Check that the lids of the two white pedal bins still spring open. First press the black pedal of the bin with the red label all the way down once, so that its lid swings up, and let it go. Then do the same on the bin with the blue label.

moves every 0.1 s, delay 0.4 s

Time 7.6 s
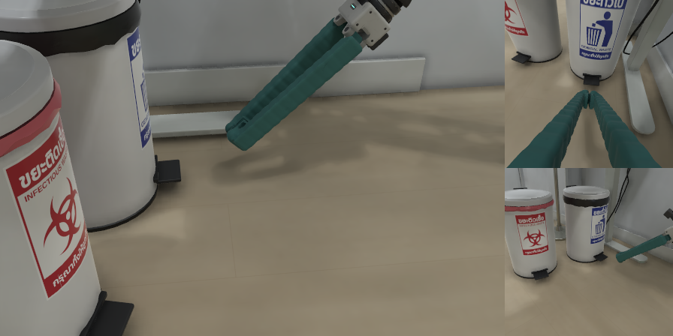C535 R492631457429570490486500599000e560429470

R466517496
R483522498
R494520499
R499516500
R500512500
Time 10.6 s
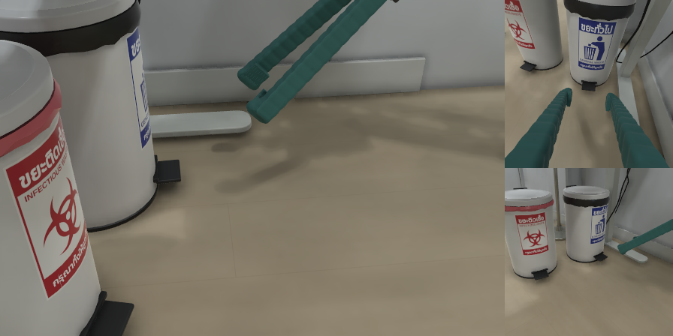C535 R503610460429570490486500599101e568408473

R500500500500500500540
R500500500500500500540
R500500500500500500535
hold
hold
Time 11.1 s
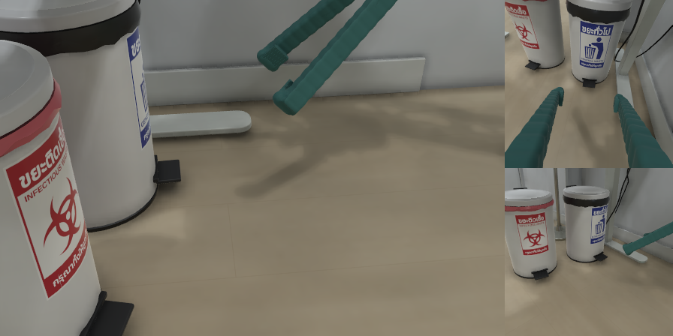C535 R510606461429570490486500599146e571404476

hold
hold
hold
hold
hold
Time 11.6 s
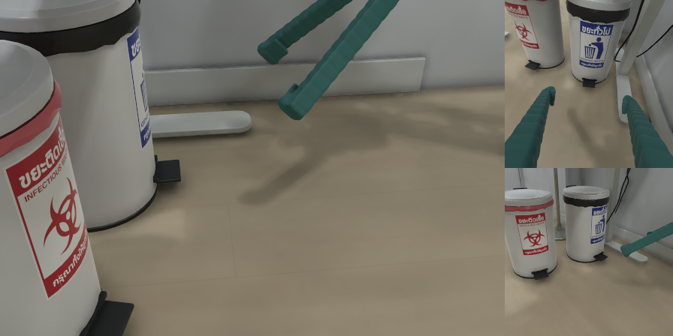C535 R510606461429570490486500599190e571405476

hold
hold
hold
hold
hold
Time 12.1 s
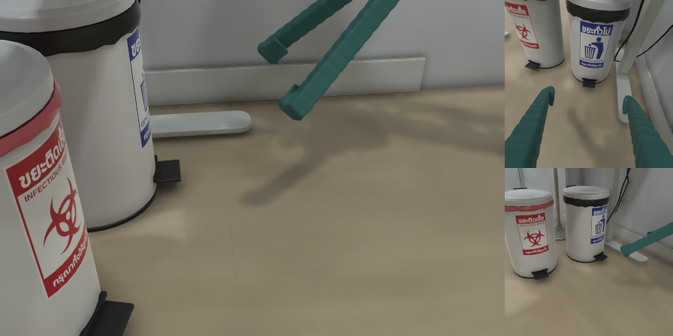C535 R510606461429570490486500599190e571405476

hold
hold
hold
hold
hold
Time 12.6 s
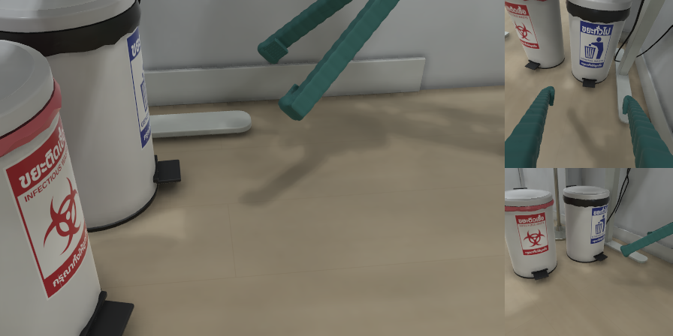C535 R510606461429570490486500599190e571405476

done
